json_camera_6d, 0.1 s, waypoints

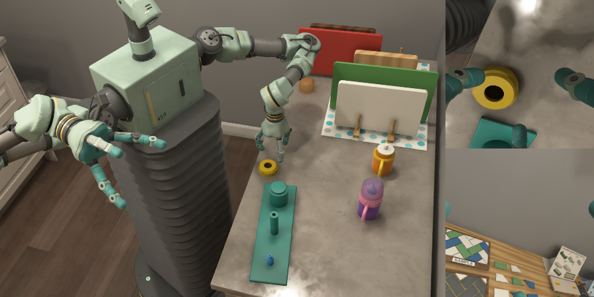R -173 35 917, 83 44 -34, -55 54 -63, 142, tips 0 -82 147, 71 41 147, -71 41 147. L 183 3 1643, 9 70 71, 73 -53 43, 79, tips 0 47 147, 41 -24 147, -41 -24 147. Base. Camera 1259, -9 -70 -71
{"right": {"position": [-0.173, 0.035, 0.917], "rotation": [0.097, -0.713, -0.695, -0.552, 0.542, -0.633], "gripper": 0.142, "thumb": [0.000, -0.082, 0.147], "index": [0.071, 0.041, 0.147], "middle": [-0.071, 0.041, 0.147]}, "left": {"position": [0.183, 0.003, 1.643], "rotation": [-0.680, -0.475, 0.560, 0.728, -0.533, 0.432], "gripper": 0.079, "thumb": [0.000, 0.047, 0.147], "index": [0.041, -0.024, 0.147], "middle": [-0.041, -0.024, 0.147]}, "base": [0.000, 0.000, 0.000]}

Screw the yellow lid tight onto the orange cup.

{"right": {"position": [-0.173, 0.035, 0.917], "rotation": [0.096, -0.713, -0.694, -0.552, 0.542, -0.634], "gripper": 0.142, "thumb": [0.000, -0.082, 0.147], "index": [0.071, 0.041, 0.147], "middle": [-0.071, 0.041, 0.147]}, "left": {"position": [0.172, 0.008, 1.632], "rotation": [-0.677, -0.480, 0.558, 0.730, -0.533, 0.428], "gripper": 0.078, "thumb": [0.000, 0.047, 0.147], "index": [0.041, -0.024, 0.147], "middle": [-0.041, -0.025, 0.147]}, "base": [0.000, 0.000, 0.000]}
